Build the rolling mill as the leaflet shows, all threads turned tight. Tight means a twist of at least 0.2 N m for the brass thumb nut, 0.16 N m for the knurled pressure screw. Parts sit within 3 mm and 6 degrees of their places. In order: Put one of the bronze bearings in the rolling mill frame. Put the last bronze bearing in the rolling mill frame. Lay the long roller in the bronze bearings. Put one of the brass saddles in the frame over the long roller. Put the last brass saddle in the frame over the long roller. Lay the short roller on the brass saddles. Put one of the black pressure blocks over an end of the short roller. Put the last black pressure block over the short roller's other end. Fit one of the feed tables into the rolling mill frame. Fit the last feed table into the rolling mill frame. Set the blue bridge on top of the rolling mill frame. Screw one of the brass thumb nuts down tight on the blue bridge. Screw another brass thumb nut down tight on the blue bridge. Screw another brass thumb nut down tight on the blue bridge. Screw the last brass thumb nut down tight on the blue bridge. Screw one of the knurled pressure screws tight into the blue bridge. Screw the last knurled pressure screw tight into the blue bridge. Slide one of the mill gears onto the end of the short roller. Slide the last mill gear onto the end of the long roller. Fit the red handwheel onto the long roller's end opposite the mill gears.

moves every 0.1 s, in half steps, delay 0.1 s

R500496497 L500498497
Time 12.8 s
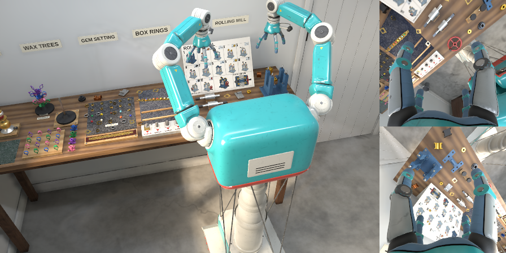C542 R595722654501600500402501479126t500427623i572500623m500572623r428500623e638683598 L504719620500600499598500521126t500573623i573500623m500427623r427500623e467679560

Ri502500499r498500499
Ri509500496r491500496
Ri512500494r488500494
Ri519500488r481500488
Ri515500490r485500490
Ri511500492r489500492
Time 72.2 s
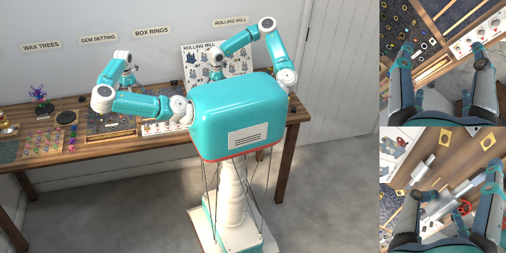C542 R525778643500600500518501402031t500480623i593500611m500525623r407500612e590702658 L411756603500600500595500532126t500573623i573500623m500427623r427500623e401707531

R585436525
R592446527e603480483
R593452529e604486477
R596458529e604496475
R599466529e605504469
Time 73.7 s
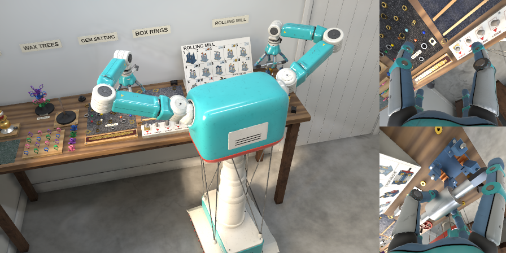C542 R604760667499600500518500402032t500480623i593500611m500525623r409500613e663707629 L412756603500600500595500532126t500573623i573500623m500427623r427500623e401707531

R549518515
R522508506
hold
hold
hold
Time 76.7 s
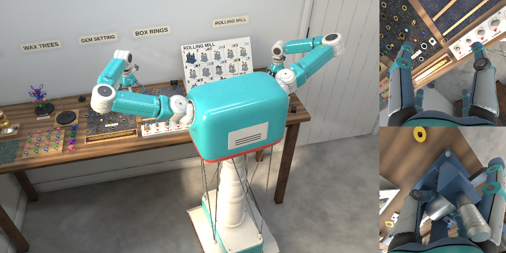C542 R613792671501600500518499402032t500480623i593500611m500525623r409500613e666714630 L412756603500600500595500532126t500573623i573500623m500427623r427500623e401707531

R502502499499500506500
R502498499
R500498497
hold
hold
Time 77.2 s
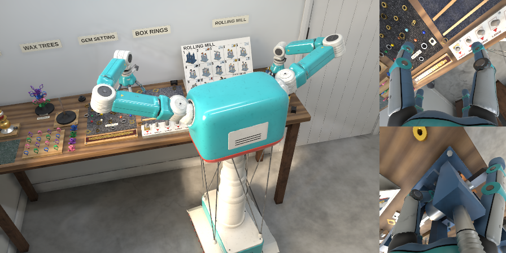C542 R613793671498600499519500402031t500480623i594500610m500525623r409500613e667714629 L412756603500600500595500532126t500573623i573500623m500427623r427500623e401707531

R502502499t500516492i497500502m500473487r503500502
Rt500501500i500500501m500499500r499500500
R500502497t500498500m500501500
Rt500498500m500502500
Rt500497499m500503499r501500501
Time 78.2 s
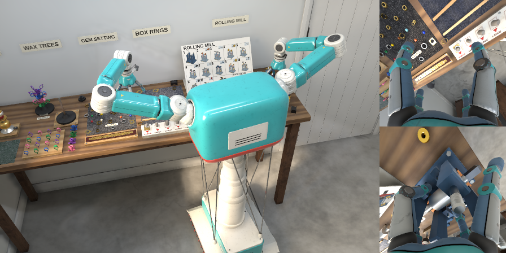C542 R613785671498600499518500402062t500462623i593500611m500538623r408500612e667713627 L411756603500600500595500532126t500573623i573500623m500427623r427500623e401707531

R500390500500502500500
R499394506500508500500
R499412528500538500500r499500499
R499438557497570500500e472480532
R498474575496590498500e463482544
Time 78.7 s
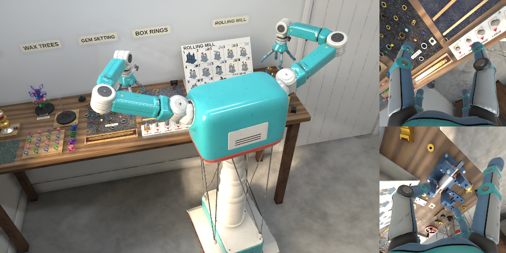C542 R613759675498600500499500400065t500461623i594500611m500539623r404500609e667710625 L411756603500600500595500532126t500573623i573500623m500427623r427500623e401707531

R497504578498594497500e463490547
R498524572499596498500e464498545
R502530567499596498500e467498539
R501534563500596497500
R498536560500596497500
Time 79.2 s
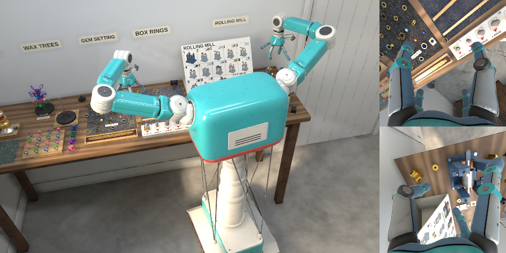C542 R612762695498600499422498438065t500461623i594500611m500539623r404500609e657707637 L412756603500600500595500532126t500573623i573500623m500427623r427500623e401707531

R499540557499598498500
R500542556500598500500
R499548554502596499500
R499554551500596497500
R499564551499596498500
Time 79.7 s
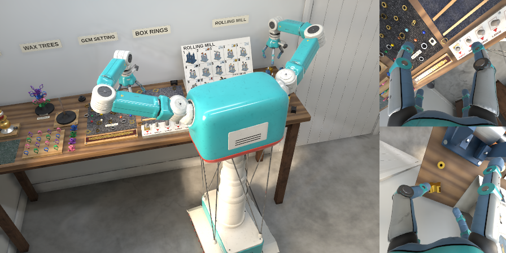C542 R612775711499600500403499524065t500461623i594500611m500539623r404500609e648710647 L411756603500600500595500532126t500573623i573500623m500427623r427500623e401707531

R500572548500590500500e457528536
R500568533502572499500
R499552516502548499500
R501528504502524499500
hold
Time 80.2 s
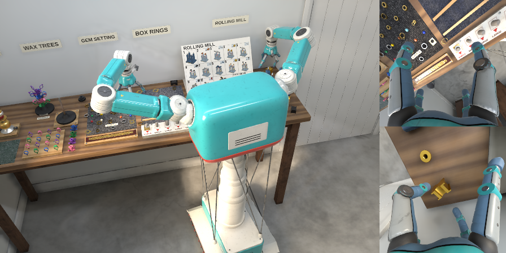C542 R612792720500600500437500578065t500461623i594500611m500539623r404500609e638717656 L411756603500600500595500532126t500573623i573500623m500427623r427500623e401707531

R500498497501500502500
R500496497
hold
hold
hold
R503520498t500504500i502500498m500496500
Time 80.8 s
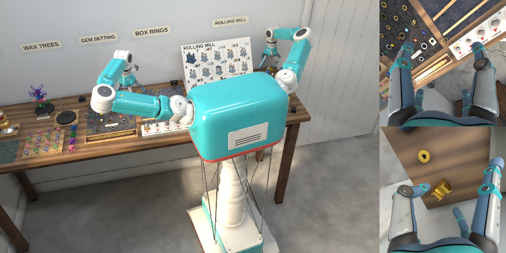C542 R612792720500600500438500578065t500461623i594500611m500539623r404500609e639718656 L411756603500600500595500532126t500573623i573500623m500427623r427500623e401707531

R506544498t500505500m500495500
R506554501m500495500
R503544500t500505500i503500497m500494500
R500524497t500505500m500494500
R500506497t500505500m500494500
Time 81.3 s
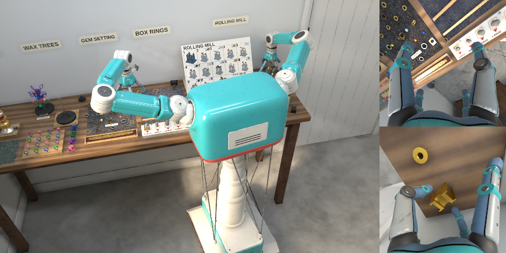C542 R613802720500600500438500578055t500466623i593500611m500534623r404500609e638723657 L411756603500600500595500532126t500573623i573500623m500427623r427500623e401707531

Rt500505500m500494500
Rt500505500m500494500
Rt500505500m500494500
Rt500505500m500494500
Rt500505500m500494500
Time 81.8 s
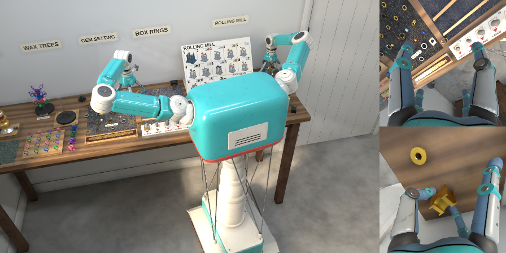C542 R613803720500600500438500578038t500474623i593500611m500526623r404500609e638723657 L411756603500600500595500532126t500573623i573500623m500427623r427500623e401707531

Rt500505500m500494500
Rt500505500m500494499
Rt500505500m500494499
Rt500505500m500499499
Rt500503499i503500497m500495498
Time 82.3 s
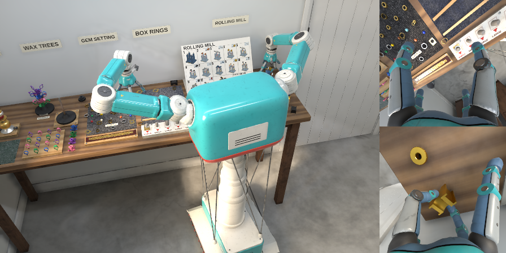C542 R613803720500600500438500578024t500481623i593500611m500519624r404500609e638723657 L411756603500600500595500532126t500573623i573500623m500427623r427500623e401707531

Rt500508496i501500499m500485493r503500503
Rt500514492i498500501m500476487r505500504
Rt500515491i496500503m500474485r505500504
R502496499t500516491i496500503r505500504
Ri497500502r505500504
Rr505500504
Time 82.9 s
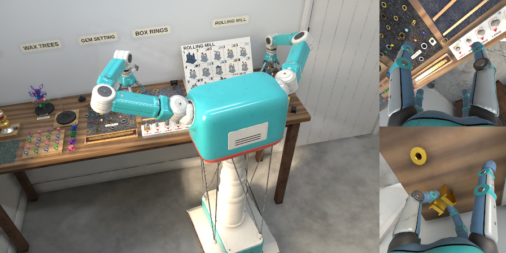C542 R613803720500600500438500578021t500483623i587500616m500518623r409500613e638723657 L411756603500600500595500532126t500573623i573500623m500427623r427500623e401707531

Rr506500504
hold
Ri502500499r503500502
Rr504500502
hold
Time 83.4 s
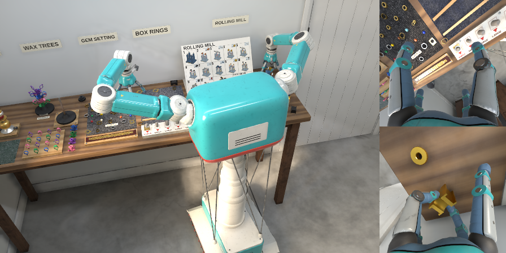C542 R613803720500600500438500578021t500483623i583500619m500518623r416500618e638723657 L411756603500600500595500532126t500573623i573500623m500427623r427500623e401707531

hold
R500468500r503500502
R502438499r504500502
R502410493500492500500
R502396483500482500500r501500500
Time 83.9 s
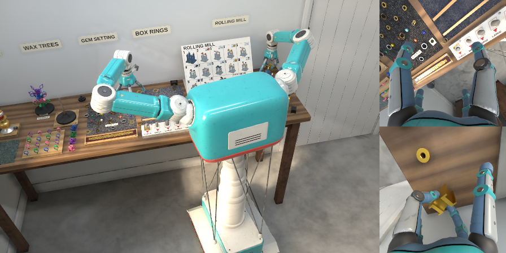C542 R613795720500600500437500578021t500483623i585500618m500518623r422500621e639721656 L411756603500600500595500532126t500573623i573500623m500427623r427500623e401707531

R505394468500472500500r501500500
R512402450500462500500
R517412437500452500500r502500501
R516418427500446500500
R517424421500444500500
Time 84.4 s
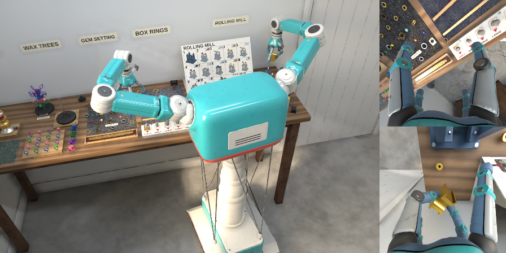C542 R616770708500600501415500552021t500483623i585500618m500518623r424500622e649709646 L412756603500600500595500532126t500573623i573500623m500427623r427500623e401707531

R519430417500444500500
R520438411499444498500
R520448406497446500500
R521468403498450501500
R522488407498456501500
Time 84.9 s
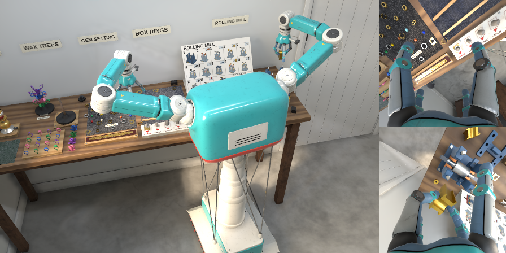C542 R621755685500600500400500503021t500483623i585500618m500518623r425500622e663707629 L411756603500600500595500532126t500573623i573500623m500427623r427500623e401707531

R517514434500468500500
R507532464500480500500
R500526487
hold
hold
